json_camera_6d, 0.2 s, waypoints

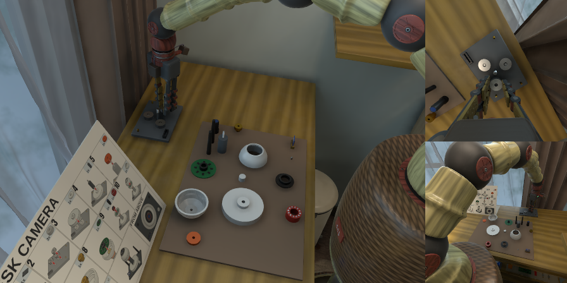R -152 -118 1225, -7 72 69, -75 -49 44, 29. Camera 829, 6 -72 -69
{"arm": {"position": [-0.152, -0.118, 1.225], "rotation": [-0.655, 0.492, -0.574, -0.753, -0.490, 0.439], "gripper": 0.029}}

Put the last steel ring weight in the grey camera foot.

{"arm": {"position": [-0.152, -0.116, 1.226], "rotation": [-0.655, 0.492, -0.573, -0.753, -0.490, 0.439], "gripper": 0.018}}
